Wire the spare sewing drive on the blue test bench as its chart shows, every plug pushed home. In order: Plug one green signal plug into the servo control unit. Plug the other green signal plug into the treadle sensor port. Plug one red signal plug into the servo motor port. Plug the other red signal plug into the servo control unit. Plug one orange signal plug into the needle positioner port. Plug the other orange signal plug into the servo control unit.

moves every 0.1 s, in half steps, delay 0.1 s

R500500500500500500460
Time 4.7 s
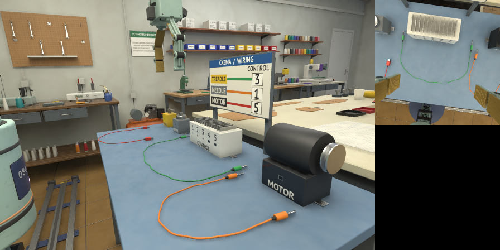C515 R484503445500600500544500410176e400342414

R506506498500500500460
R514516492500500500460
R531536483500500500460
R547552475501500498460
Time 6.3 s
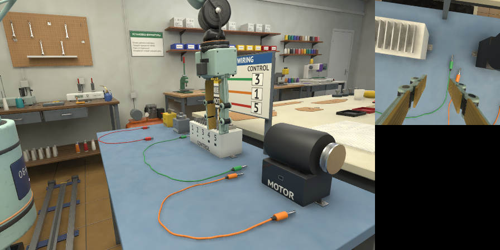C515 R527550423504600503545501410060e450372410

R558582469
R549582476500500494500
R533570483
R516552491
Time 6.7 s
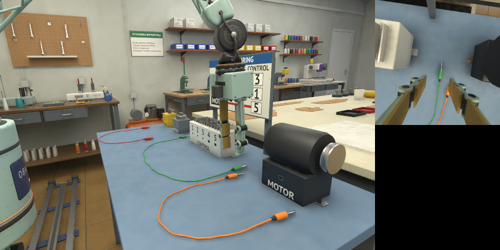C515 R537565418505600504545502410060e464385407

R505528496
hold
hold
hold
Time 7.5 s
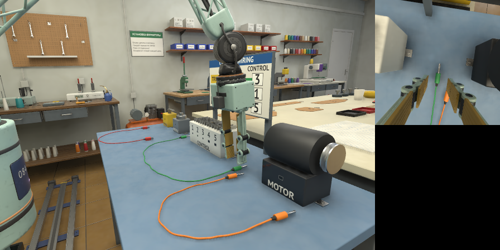C515 R539574417508600504544500410044e468390407

R502546501500504500500
R500540500
R500528500
R500514500
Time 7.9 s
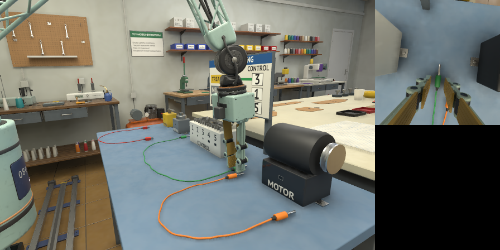C515 R540582417507600504542500409035e473396407

hold
hold
R500504500500500500490
R500504500500500500490
R500504500500500500490
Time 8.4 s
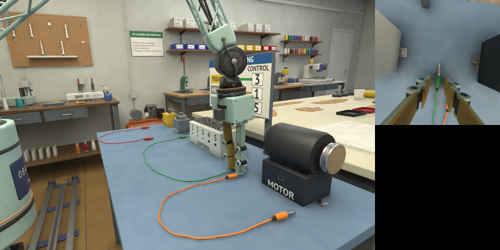C515 R540583417507600504542500409035e473397408

R500504500501500498490
R500504500501500498490
R500504500500500500490
R502502501500500500484
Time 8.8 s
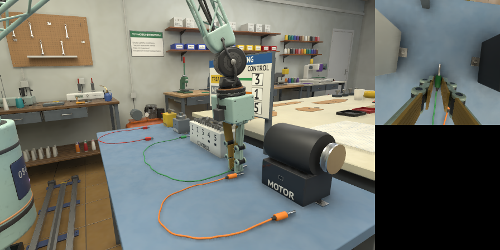C515 R540583417508600504542500409016e473397407

hold
R500502500
hold
hold
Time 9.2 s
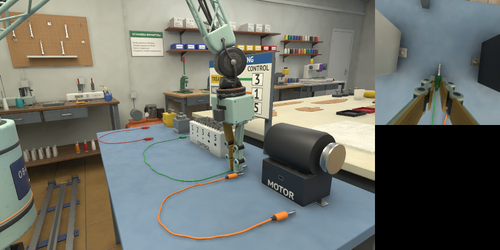C515 R540583417508600504542500409013e473397407

hold
R498486499
R491466498
R478438502
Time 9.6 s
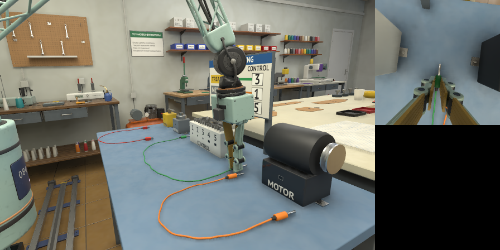C515 R539581417508600504542500409013e473397407

R463424515
R444428538
R429444559
R422466578499498504500
